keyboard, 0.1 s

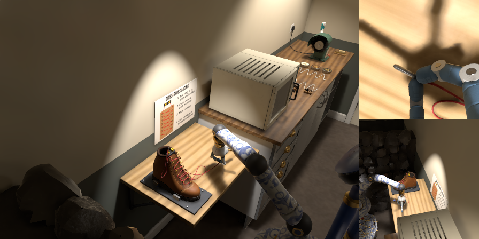R 295 1193 1405, 16 98 15, -70 22 -68, 68, tips 0 -109 129, 8 1 131, -8 1 131. Base. Camera 2038, 3 54 84, 100 -5 0

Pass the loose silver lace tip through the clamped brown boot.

> a1 r7 x15
